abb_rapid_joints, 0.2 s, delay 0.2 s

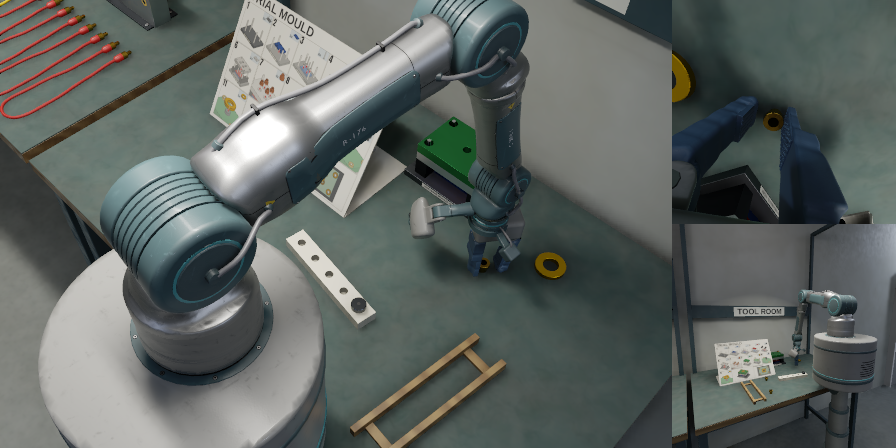R joints 7 74 91 0 15 -59, 569 -67 16, 0 0 -100, -79 61 0, 33. Torso joints 438. Base. Camera -178 -449 1156, 43 44 -79, 71 -70 0
MoveAbsJ [7.1,74.2,90.5,0.0,15.0,-59.4], vmax, fine, tool0;
g_MoveTo 33.4;
Set_torso [438.3];
Set_base [0.0,0.0,0.0];

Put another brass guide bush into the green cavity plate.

MoveAbsJ [7.0,74.0,90.8,-1.1,14.5,-58.3], vmax, fine, tool0;
g_MoveTo 18.4;
